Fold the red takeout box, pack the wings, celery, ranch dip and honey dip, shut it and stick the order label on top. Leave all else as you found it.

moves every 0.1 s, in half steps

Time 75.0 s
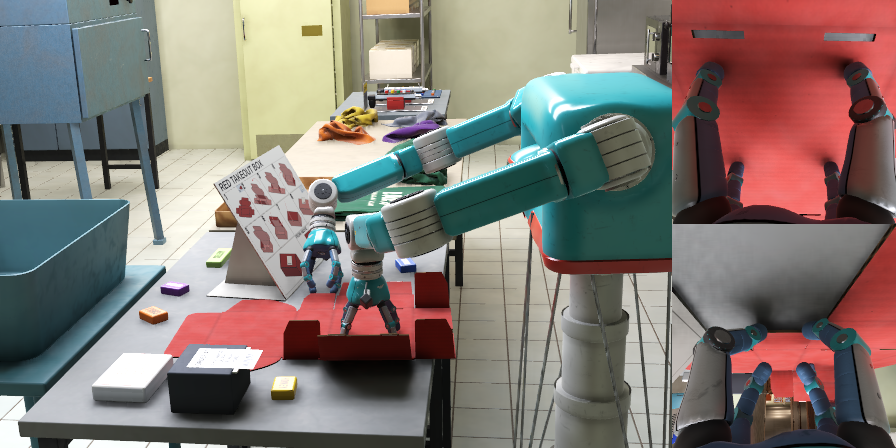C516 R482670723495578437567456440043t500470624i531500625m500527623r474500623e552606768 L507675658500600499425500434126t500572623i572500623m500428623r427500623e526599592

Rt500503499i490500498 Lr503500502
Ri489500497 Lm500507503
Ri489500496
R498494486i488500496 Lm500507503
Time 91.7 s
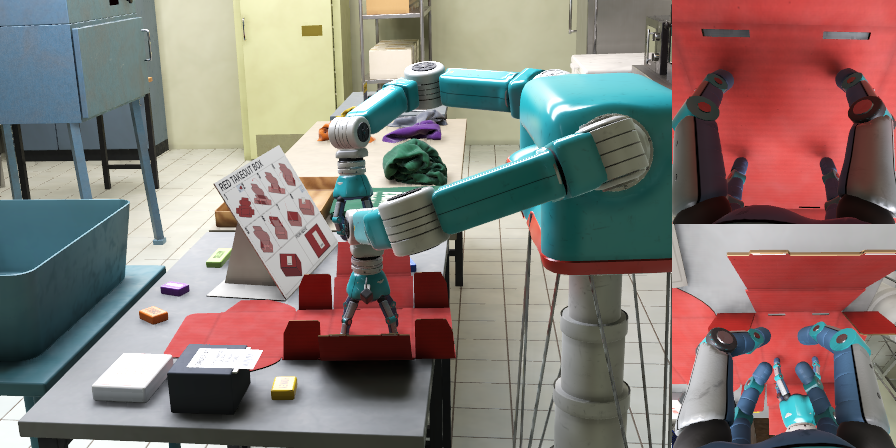C516 R502637712501599485566488425037t500475623i526500623m500525623r474500623e547569774 L508673658501600499426500433118t500565625i564500625m500434624r434500624e525598591

R412534459517498496500t500504499i494500499m500494498r506500498 L505450496t500493498i492500498m500509499r510500499
R416534464517500496500t500499501i501500501m500502501r499500501 L510454499t500495499i491500499m500510499r511500499
R419534467517500496500i501500501 L507456499500502500500t500495500i489500500m500511500r512500500
R448522476 L505460496t500494500i488500500m500512500r512500500
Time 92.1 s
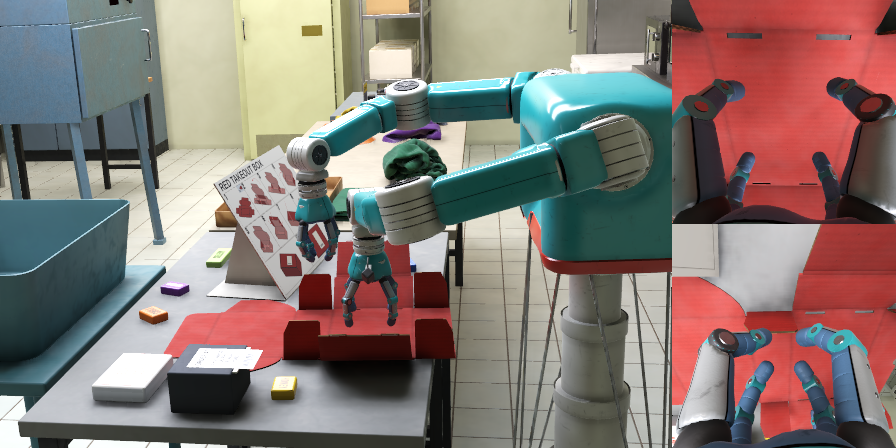C516 R481646703506600499566495425035t500476623i524500623m500524623r476500623e535576749 L508662657500600500425500434094t500556623i551500623m500449623r450500623e524592589

R482506491504500502500 L508460494500502503500t500493500i488500500m500512500r513500500
L515458495t500492500i488500500m500512500r512500500
R504496502 L515460493500500503500t500492500i488500500m500512500r512500500
L515464490500500503500t500492500i488500500m500512500r512500500
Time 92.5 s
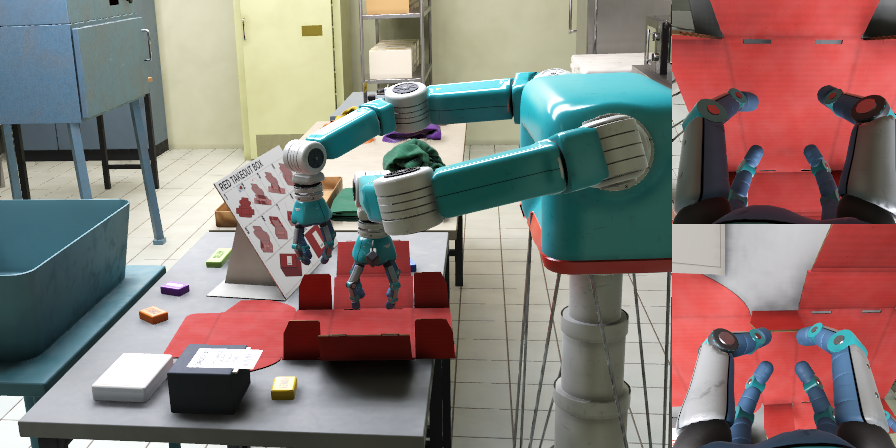C516 R480646703505600500566496425036t500475623i524500623m500525623r476500623e534577745 L511653656498600500425498434071t500546623i537500623m500462623r463500623e523588586

L517468489501500504500t500492500i488500500m500512500r512500500
L524478485501500507500t500488500i489500500m500511500r507500500
L532488478501500510500t500488500i495500500m500506500r505500500
L535492476501500510500t500488500i496500500m500505500r504500500
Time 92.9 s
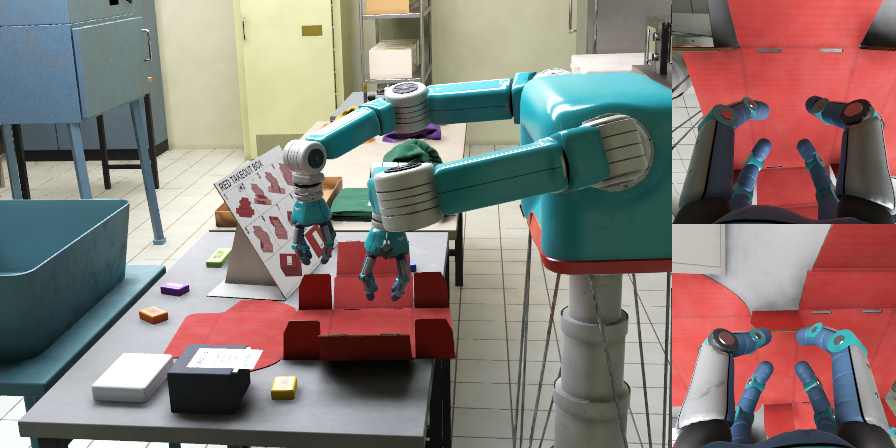C516 R480646703505600500566497425036t500475623i524500623m500525623r476500623e534577746 L516649652492600501425494434047t500533623i527500623m500473623r473500623e523585581

L535494476501500510500t500495499i492500498m500508498r507500498
L535494476499500511500t500484494i474500488m500526488r526500488e502490480
L535496476499500511500t500496500i500500501m500499500r501500500
L535496476502500512500t500491497i491500496m500509496r510500496
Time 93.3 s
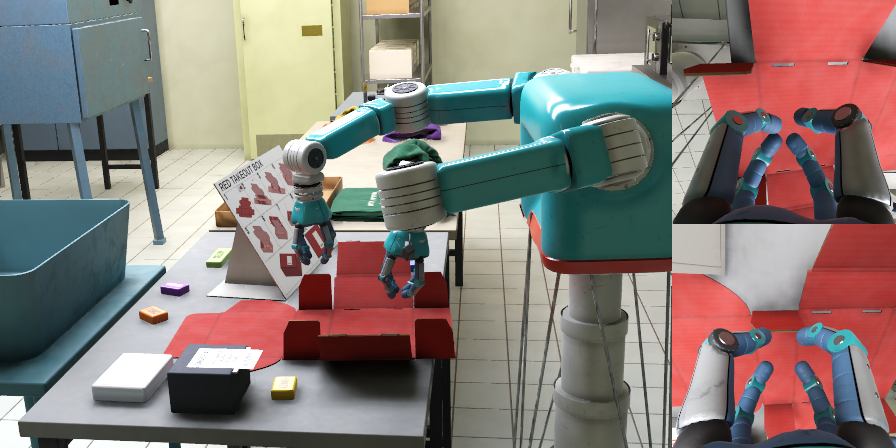C516 R480646703505600500566496425036t500475623i524500623m500525623r476500623e534577746 L523649647484599501426488434023t500522621i514500620m500485620r485500619e523583576

L535498476502500512500t500503503i513500505m500487505r487500505
L535498476499500511500t500503502
L533498474499500511500
L535498476500500513500
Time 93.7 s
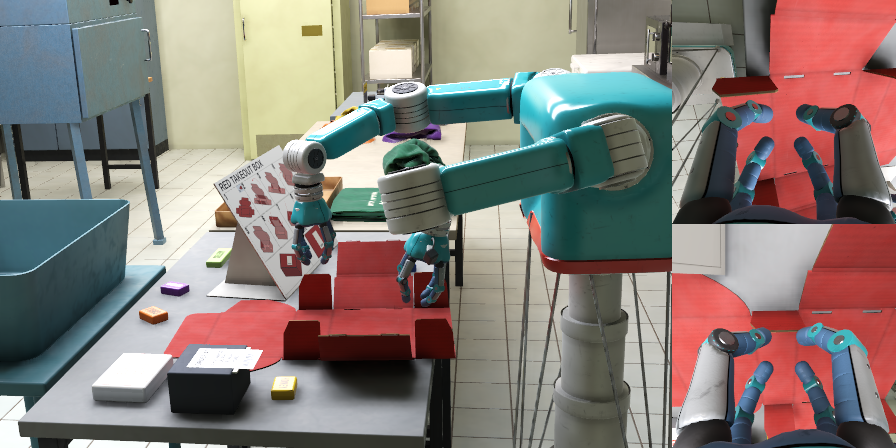C516 R480646703505600500566496425036t500475623i524500623m500525623r476500623e534577746 L529649642476597501427483434034t500524623i523500623m500477623r477500622e524584572

L536498474500500513500
L536498474502500512500
L533498477501500510500
L521498485501500507500
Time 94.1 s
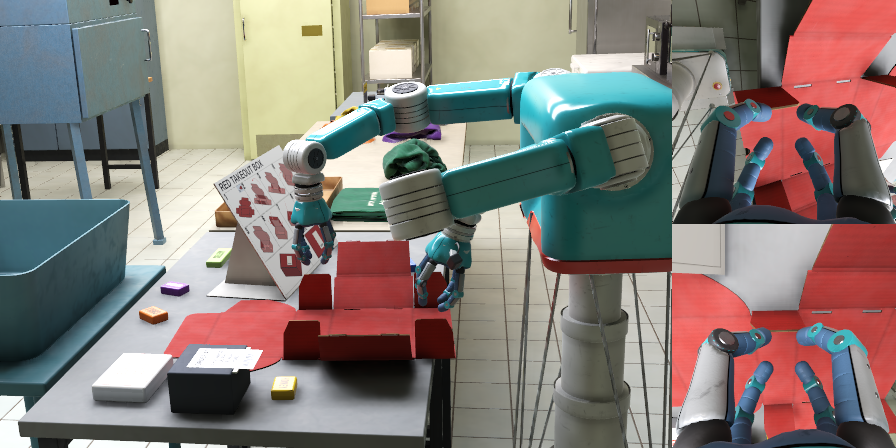C516 R480646703505600500566496425036t500475623i524500623m500525623r476500623e534577746 L537648636467594502429477434036t500525623i524500623m500476623r475500623e524585570

L509498495500500503500
hold
hold
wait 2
R503496500 L503496500
